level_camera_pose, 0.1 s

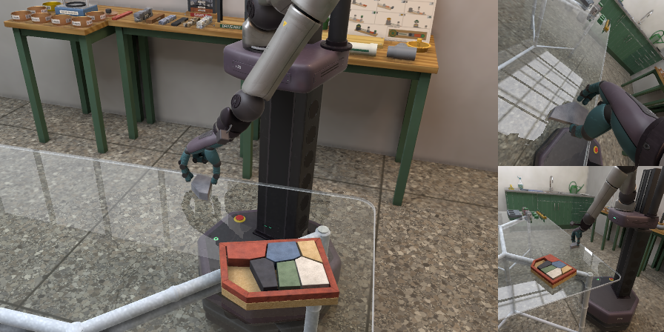R -109 626 995, 0 100 0, -97 0 26, 51, tips 15 13 124, 24 79 125, 7 80 125, -10 40 66, -22 39 59. Base. Camera 659, 1 51 86, 100 -2 0
R473657499500600500403500526051t500500500i500500500m500500500r500500500l500500500 B500500500

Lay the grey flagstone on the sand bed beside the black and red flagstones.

R473658499500600500403500526043t500504500i500495500m500495500
